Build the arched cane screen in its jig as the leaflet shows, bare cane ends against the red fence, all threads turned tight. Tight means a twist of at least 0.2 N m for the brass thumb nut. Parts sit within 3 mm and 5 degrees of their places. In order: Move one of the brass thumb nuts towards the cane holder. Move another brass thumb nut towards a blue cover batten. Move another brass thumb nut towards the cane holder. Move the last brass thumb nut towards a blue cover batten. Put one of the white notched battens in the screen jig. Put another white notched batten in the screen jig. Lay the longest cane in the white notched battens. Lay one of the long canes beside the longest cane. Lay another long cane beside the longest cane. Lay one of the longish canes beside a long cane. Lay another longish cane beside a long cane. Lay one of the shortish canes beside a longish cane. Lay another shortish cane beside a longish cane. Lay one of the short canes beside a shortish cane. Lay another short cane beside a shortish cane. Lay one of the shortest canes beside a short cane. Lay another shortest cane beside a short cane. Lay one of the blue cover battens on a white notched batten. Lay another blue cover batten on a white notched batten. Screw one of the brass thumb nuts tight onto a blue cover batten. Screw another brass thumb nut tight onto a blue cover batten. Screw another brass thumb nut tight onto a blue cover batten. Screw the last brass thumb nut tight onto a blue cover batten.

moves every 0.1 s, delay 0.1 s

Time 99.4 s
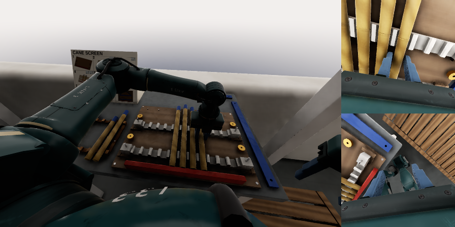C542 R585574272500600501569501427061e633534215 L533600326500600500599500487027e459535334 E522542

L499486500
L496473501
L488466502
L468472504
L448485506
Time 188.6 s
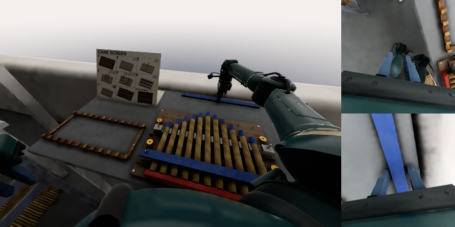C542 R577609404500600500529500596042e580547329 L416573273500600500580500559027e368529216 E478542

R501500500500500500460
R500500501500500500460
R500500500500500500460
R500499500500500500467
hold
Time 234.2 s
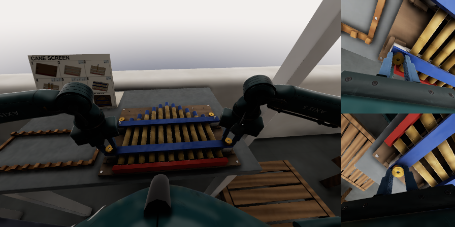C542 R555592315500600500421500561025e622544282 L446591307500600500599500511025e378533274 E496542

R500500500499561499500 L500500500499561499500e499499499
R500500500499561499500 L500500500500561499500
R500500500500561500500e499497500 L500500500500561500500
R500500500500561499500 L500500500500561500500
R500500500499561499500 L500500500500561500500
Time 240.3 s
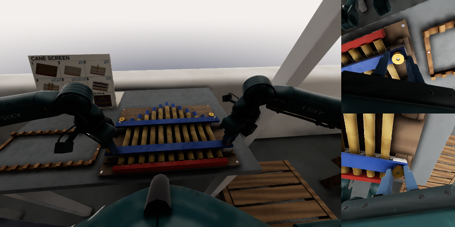C542 R555592315500600500594500533026e622545282 L446592307500600500412500547038e378536274 E496542

hold
hold
hold
hold
R500500500500506500500
R500500500500512500500
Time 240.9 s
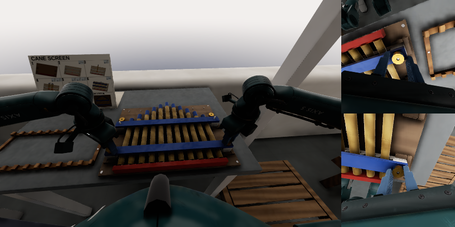C542 R555592315500600500589500545025e622545282 L446592307500600500412500547038e378536274 E496542

R500500500500517500500
R500500500500496500500
hold
hold
hold
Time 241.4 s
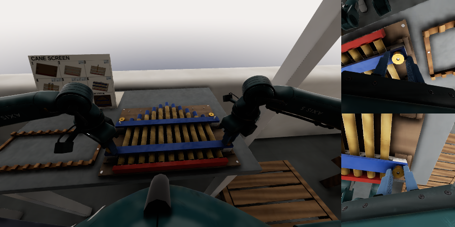C542 R555592315500600500590500543025e622546282 L446592307500600500412500547038e378536274 E496542

hold
R500500500500506500500
R500500500500513500500
R500500500500518500500
R500500500500518500500
R500500500500511500500
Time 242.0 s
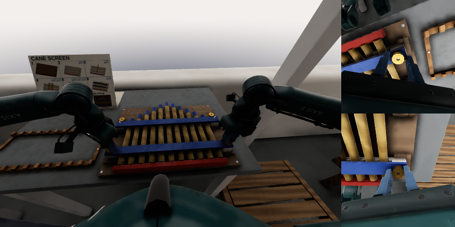C542 R555592315500600500597500524026e622546282 L446592307500600500412500547038e378536274 E496542

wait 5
R500501500500501500500
hold
hold
R500501500499501500512
hold
hold
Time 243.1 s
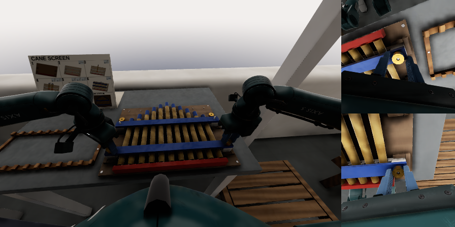C542 R555592315500600500598500521033e622546282 L446592307500600500412500547038e378536274 E496542

hold
R500499500500497500500 L500499500500494500500
R500498500501491500500 L500498500500484500500
R500497500501483500500 L500497500500470500500
R500495500500476500500 L500495500500457500500
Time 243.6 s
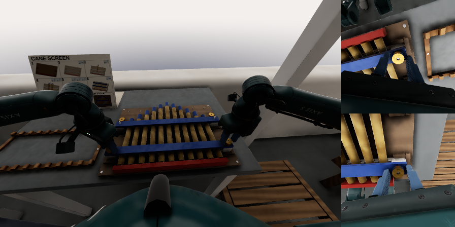C542 R555592315500600500596500529038e622546282 L446591307501600500406500533038e378536274 E496542

R500492500500472501500 L500492500500448500500
R500489501500470501500 L500489501500446501500e501491501
R500490504500470500500 L499490504499446500500
R500494511500470500500 L498493510500445500500
R500498517500470500500e496497507 L497497516500445500500
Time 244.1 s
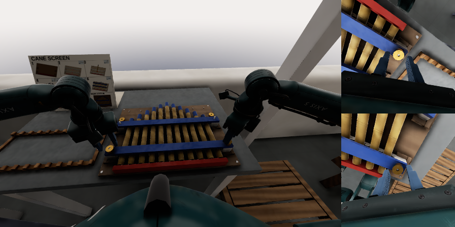C542 R555588317500600500568500573038e621545284 L446587308501600500418501443038e378534275 E496542

R500500521501471500500 L497499520500446500500
R500500523501471501500 L497500523500446500500
R500500525500470501500 L496500525500446500500e506496508
R501500526500470500500 L496500526500446500500e506495508
R501500527501470500500 L495500526500446501500e506496508
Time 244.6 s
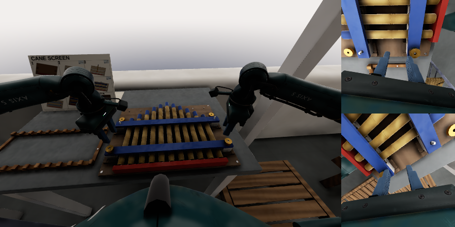C542 R555588328500600499521501598038e617545289 L444586320501600500503500400038e381533278 E496542

R500500527501470500500 L496500526500445501500e508499510
R500500527501470501500 L496500526500446501500e508499510
R500499527501470501500 L496500526500446500500e509497510
R501500527501470500500 L495501526500446500500
R501500526501470500500 L495500526500445501500
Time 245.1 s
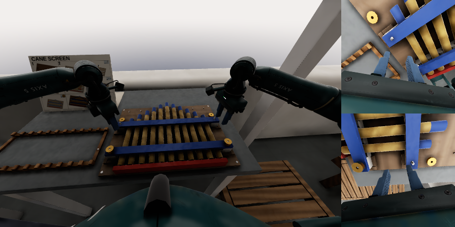C542 R555588342500600500467500594038e612545295 L441586333500600500585499448038e386532284 E496542

R500499526501470500500 L496500526500445501500
R500500526501470500500 L496500525501446501500
R500500525501470500500 L496501524501446501500
R500500522501470500500 L496501521500446500500
R500500519501470500500 L497500519500446500500e510495508
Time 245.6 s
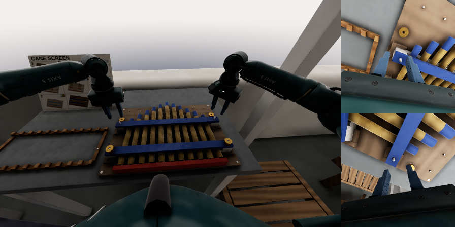C542 R555588356500600499423500563038e605544301 L439586347500600500590500543038e391532290 E496542

R500500517501470500500 L497499517501446501500
R501499515501470500500 L498499515501446501500
R500499512500470500500 L498500511500446500500
R500500509500470500500 L499500509500446500500
R500501507501473500500 L499500507500451501500
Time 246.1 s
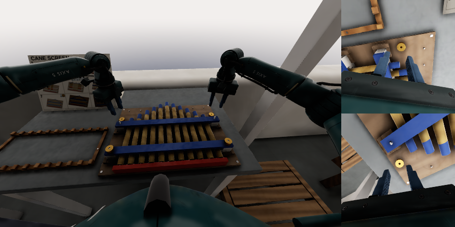C542 R555587363500600499401500513038e600543304 L438586354500600500513500599038e395530293 E496542

R501500504501479500500 L499500504500462501500
R500500502500487500500 L500500502500476500500
L500500501500489500500
hold
hold
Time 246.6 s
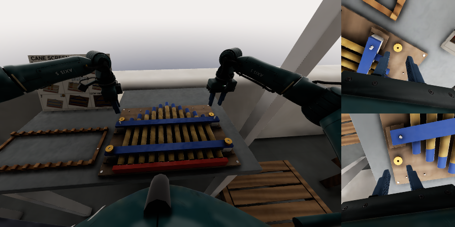C542 R556587365500600499401500487038e600543305 L438586356500600500465500594038e396530293 E496542

R500504500 L500505500
R500511500 L500511500
R500522499501500500500 L500521499
R500529499 L500528499
R500530499 L500531499
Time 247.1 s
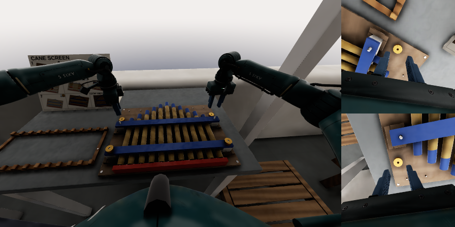C542 R556594365500600500401500487038e600546304 L438592356500600500465500594038e396533294 E496542

R500527500e501507498 L500527500501500500500
R500521500 L500520500
R500513500 L500513500
R500507500 L500507500
hold
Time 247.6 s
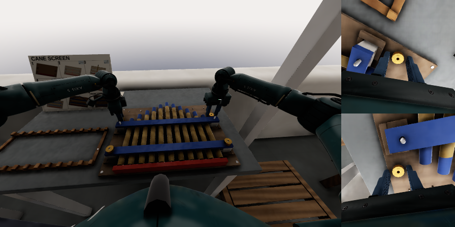C542 R556605364500600500401500487038e600550304 L438604356500600500465500594038e396538294 E496542

R500500500
R500500500500500501462 L500500500500500500462
hold
hold
hold
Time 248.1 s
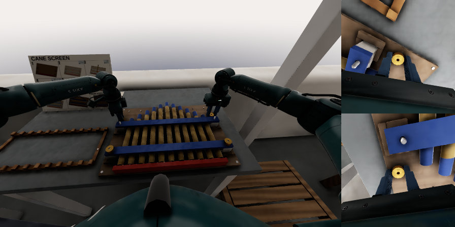C542 R556605365499600500401499487026e601550303 L438604356500600500465499594026e396538294 E496542

hold
hold
R500495500 L500494500
R500488500 L500487500
R500477499 L500475500
R500469498 L501465499
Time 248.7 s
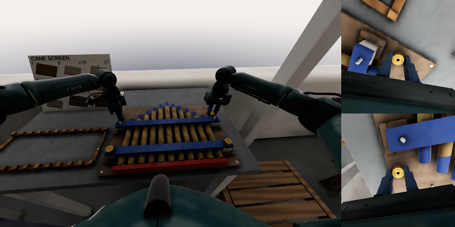C542 R556601364499600500401499487025e601548303 L438599356500600500465500594026e396536293 E496542

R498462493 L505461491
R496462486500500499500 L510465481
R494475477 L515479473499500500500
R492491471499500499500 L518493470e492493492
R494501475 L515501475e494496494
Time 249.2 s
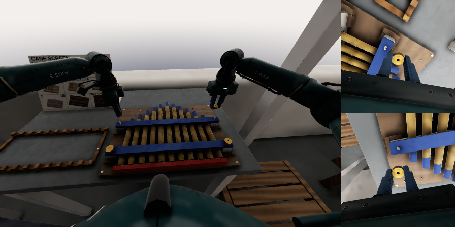C542 R553586356500600501401501487025e604543301 L444585346500600500465500594026e393529290 E496542

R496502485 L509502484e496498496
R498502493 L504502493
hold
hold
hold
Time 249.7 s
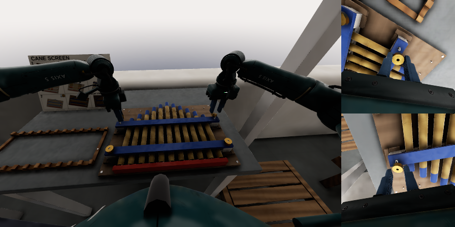C542 R552587352500600500401500487026e606543300 L446585341500600500465500594026e392528289 E496542

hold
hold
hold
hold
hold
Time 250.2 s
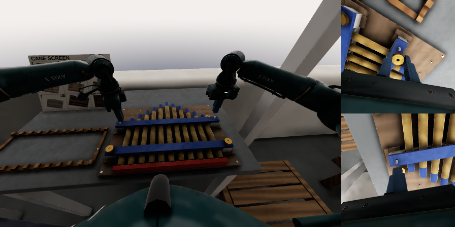C542 R552587352500600500401500487000e606543300 L446586341500600500465500594026e392528289 E496542

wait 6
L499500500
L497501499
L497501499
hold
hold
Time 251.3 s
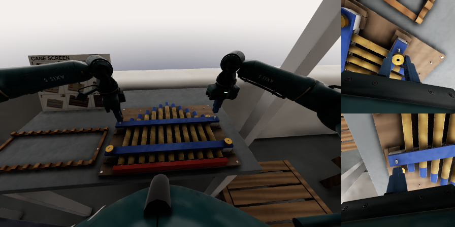C542 R552587352500600500401500487000e606543300 L445586341500600500465500594026e391528289 E496542

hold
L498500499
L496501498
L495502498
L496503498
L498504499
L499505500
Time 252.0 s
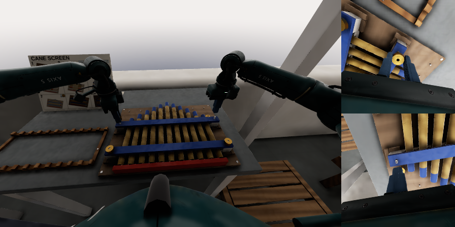C542 R552587352500600500401500487000e606543300 L443587340500600500465500594026e390529288 E496542

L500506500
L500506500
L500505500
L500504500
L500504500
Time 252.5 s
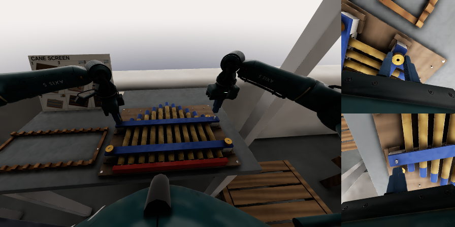C542 R552587352500600500401500487000e606543300 L443590340500600500465500594026e390530288 E496542

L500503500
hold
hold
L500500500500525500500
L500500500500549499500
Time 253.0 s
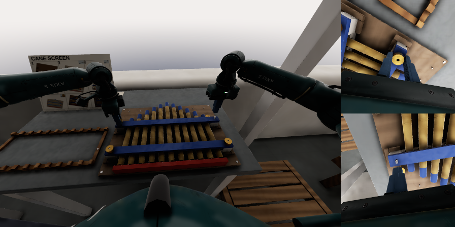C542 R552587352500600500401500487000e606543300 L443591340500600500468500595026e390531288 E496542

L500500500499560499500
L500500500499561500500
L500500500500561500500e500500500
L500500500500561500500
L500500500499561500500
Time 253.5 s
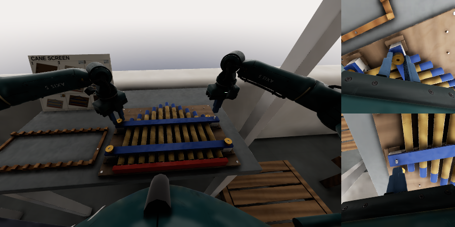C542 R552587352500600500401500487000e606543300 L443591340500600500569500572026e389532288 E496542

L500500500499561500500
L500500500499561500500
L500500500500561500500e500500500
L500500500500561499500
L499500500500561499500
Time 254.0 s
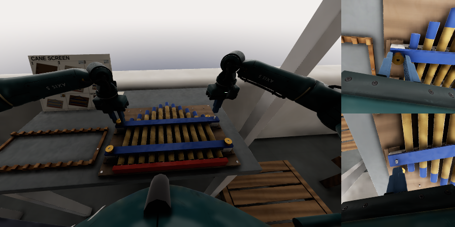C542 R552587352500600500401500487000e606543300 L443591340500600500595500470026e390533288 E496542

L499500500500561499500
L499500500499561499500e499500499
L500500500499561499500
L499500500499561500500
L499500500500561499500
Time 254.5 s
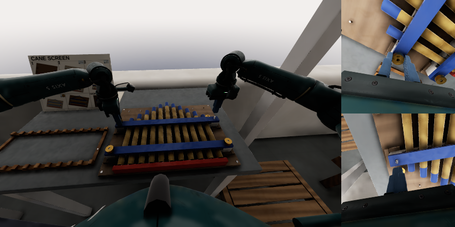C542 R552587352500600500401500487000e606543300 L443591340500600500516500401026e390534288 E496542

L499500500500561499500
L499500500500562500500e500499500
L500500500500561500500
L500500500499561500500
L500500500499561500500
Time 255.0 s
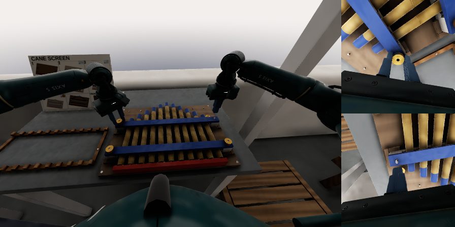C542 R552587352500600500401500487000e606543300 L443591340500600500418500442026e389535288 E496542

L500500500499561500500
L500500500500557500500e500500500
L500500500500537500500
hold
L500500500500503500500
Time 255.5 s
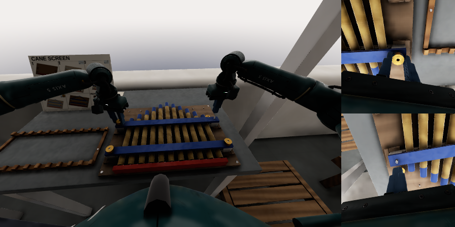C542 R552587352500600500401500487000e606543300 L443591340500600500403500526026e389536288 E496542

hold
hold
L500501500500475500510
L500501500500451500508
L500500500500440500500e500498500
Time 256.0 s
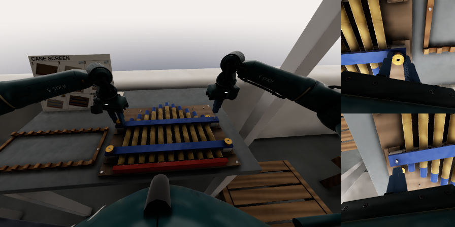C542 R552587352500600500401500487000e606543300 L443591340500600500400500504034e389536288 E496542

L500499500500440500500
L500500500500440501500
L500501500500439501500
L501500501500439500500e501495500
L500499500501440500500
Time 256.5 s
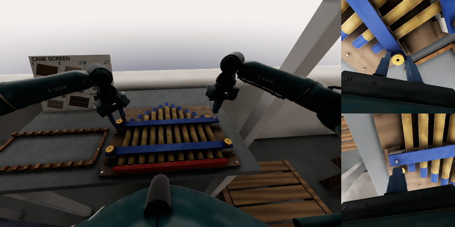C542 R552587352500600500401500487000e606544300 L443592340500600500451500413034e389535288 E496542

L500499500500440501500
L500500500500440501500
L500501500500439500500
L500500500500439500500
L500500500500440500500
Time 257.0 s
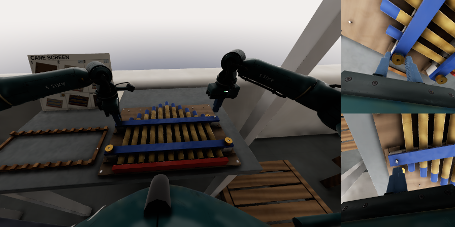C542 R552586352500600500401500487000e606543300 L443590340500600500556500417034e389533288 E496542

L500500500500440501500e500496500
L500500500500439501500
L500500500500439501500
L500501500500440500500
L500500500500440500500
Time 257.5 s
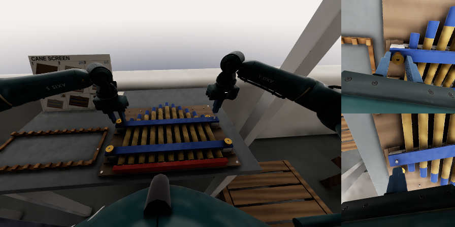C542 R552587352500600500401500487000e606543300 L443591340500600500599500512034e389533288 E496542

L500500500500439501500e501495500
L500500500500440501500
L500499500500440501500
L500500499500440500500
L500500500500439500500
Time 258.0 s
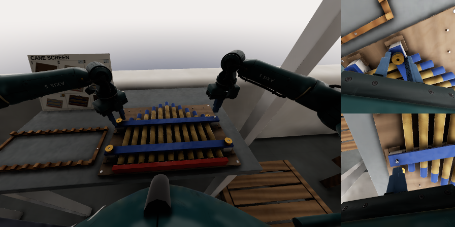C542 R552586352500600500401500487000e606543300 L443590340500600500534500594034e390531288 E496542

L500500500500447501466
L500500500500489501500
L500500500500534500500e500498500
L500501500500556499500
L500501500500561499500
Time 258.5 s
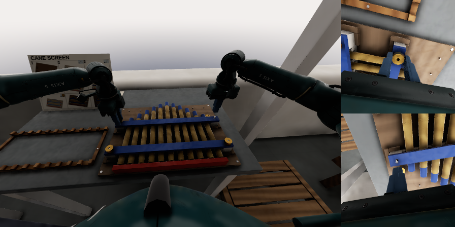C542 R552587352500600500401500487000e606543300 L443591340500600500515500599025e390531288 E496542

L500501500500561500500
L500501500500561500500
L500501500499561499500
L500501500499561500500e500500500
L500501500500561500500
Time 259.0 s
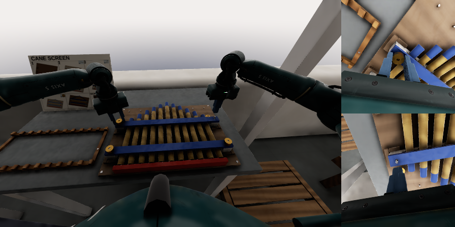C542 R552587352500600500401500487000e606543300 L443591340500600500595500531025e389533288 E496542

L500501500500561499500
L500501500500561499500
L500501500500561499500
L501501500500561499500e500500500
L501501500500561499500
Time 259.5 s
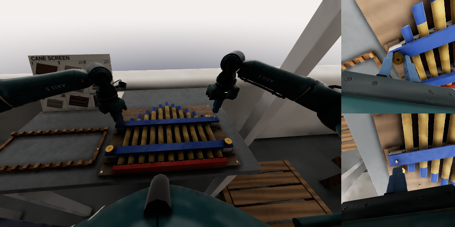C542 R552587352500600500401500487000e606543300 L443591340500600500570500429025e389534288 E496542

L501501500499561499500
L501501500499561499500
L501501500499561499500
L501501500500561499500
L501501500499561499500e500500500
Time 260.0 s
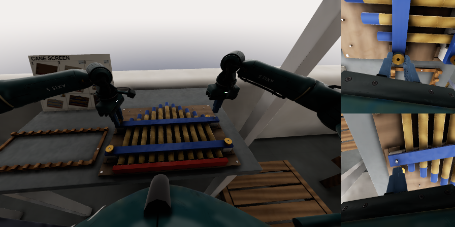C542 R552587352500600500401500487000e606543300 L443591340500600500467500405025e389535288 E496542

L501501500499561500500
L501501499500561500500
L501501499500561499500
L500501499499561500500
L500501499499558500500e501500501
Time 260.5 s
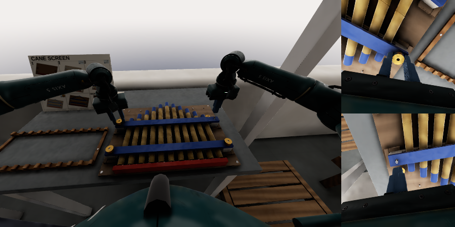C542 R552587352500600500401500487000e606543300 L443591340500600501401500487025e389536288 E496542

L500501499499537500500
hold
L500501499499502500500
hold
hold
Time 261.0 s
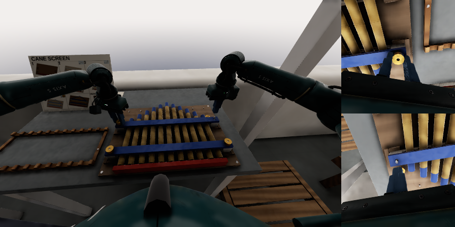C542 R552587352500600500401500487000e606543300 L443592340500600500405500531025e389536288 E496542

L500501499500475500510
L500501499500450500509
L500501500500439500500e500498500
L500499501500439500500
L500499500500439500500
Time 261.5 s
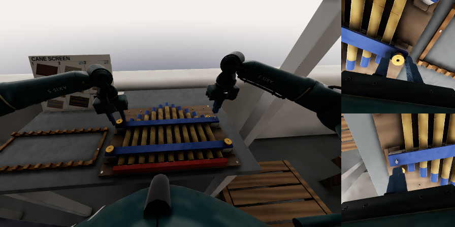C542 R552588352500600500401500487000e606544300 L443592340500600500411500454034e389536288 E496542

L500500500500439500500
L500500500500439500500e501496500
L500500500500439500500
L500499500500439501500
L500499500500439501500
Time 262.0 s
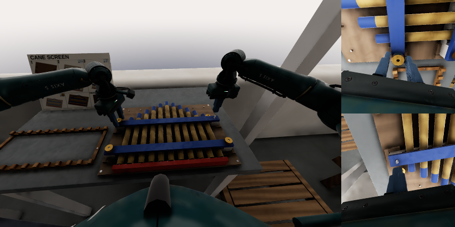C542 R552585352500600500401500487000e606543300 L443590340500600500502500400034e389533288 E496542

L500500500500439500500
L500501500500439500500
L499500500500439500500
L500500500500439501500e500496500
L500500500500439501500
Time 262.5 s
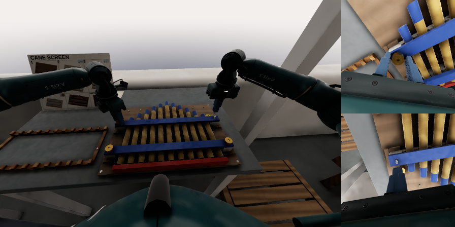C542 R552586352500600500401500487000e606543300 L443591340500600500590500457034e389533288 E496542

L500500500500439501500
L500501500500439500500
L500500500500439500500e500497500
L500500500500439501500
L500500500500439501500
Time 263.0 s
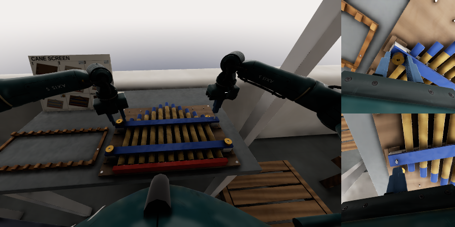C542 R552587352500600500401500487000e606543300 L443592340500600500579500562034e390533288 E496542

L500501500500439501500
L500500500500439500500e500496499
L500500500500439500500
L500499500500447501466
L500499500500489500500
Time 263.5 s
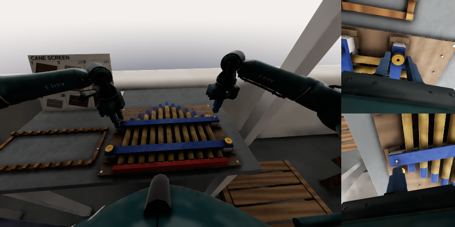C542 R552586352500600500401500487000e606543300 L443591340500600500483500599029e390531288 E496542

L500500500500533500500
L500500500500556500500
L500500500500561500500
L500500500500561499500e500499500
L500500500500561499500
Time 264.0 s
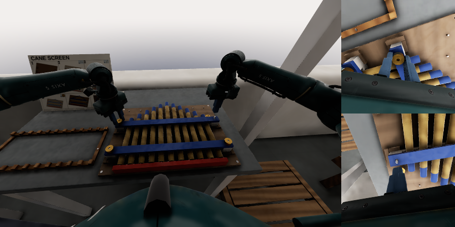C542 R552587352500600500401500487000e606543300 L443591340500600500564500577025e390532288 E496542

L500500500500561499500
L500500500500561499500
L500500500500561499500
L500500500500561499500
L500500500500561499500e500500500
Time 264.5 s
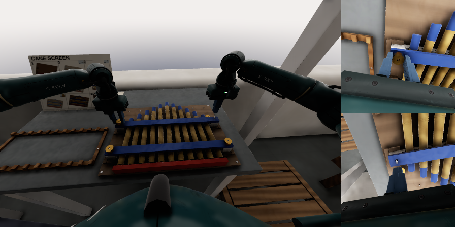C542 R552587352500600500401500487000e606543300 L443591340499600500597501476025e389534288 E496542

L500500500500561499500
L500500500500561499500
L500500500499561499500
L500500500499561499500
L500500500499561499500e500500500
